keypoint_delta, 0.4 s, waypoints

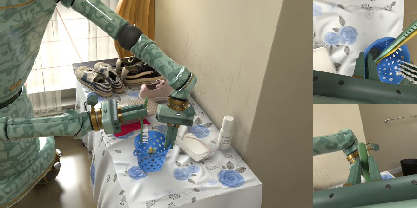R 6 687 995, 96 -23 13, 13 -1 -99, 17. L 96 818 1001, -13 92 -36, -98 -18 -10, 4. Camera 903, 4 55 83, 100 -7 0

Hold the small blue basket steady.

R498508501501500495500500507 L500500500504500500495499499
